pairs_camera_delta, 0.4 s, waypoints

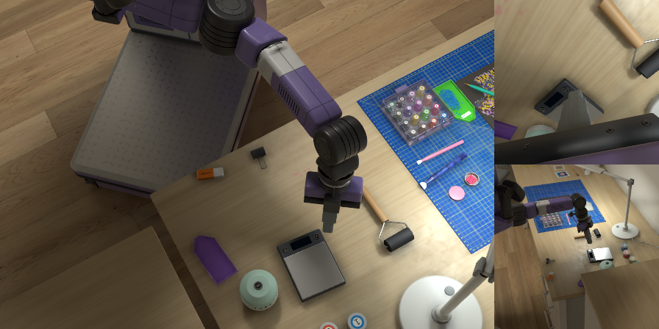R 173 129 1329, 2 66 75, 99 11 -12, 0. Camera 1330, -6 -43 -90

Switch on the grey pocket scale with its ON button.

position x=-8 y=+5 z=+0
